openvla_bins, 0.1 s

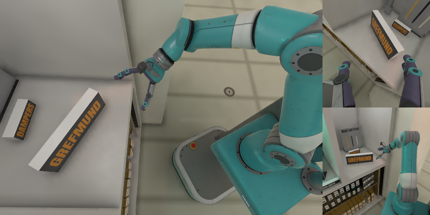R -92 -51 513, -70 60 39, -63 -77 5, 106, tips 0 -63 122, 10 62 123, -10 62 123. Camera 641, 6 -41 -91

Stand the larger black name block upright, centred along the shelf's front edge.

111 135 128 134 131 126 255 128 128 128 128 128 128 128 128 128
